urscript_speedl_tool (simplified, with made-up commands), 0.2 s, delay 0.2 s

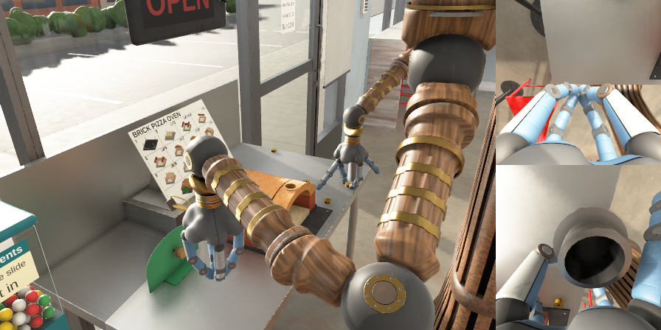R 384 769 1402, 0 100 0, 40 0 -92, 24, tips 0 -21 179, 146 0 157, 0 22 179, -145 0 158. L -91 588 683, 0 100 0, -26 0 97, 5, tips 0 12 179, 13 0 180, 0 -12 179, -14 0 180. Base. Camera 787, -2 43 90, 100 4 0

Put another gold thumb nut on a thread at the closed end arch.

right: speedl(in_tool([0.002, 0.001, -0.051, 0.00, 0.00, 0.00]), a=5)
right: rq_move(247)
right: set_thumb([0.000, 0.009, -0.003])
right: set_index([-0.020, 0.000, 0.012])
right: set_middle([0.000, -0.013, -0.008])
right: set_ring([0.033, 0.000, 0.029])
left: speedl(in_tool([0.000, 0.000, 0.000, 0.00, 0.00, 0.00]), a=5)
left: rq_move(250)
left: set_thumb([0.000, 0.000, 0.000])
left: set_index([0.000, 0.000, 0.000])
left: set_middle([0.000, 0.000, 0.000])
left: set_ring([0.000, 0.000, 0.000])
set_base([0.000, 0.000, 0.00])
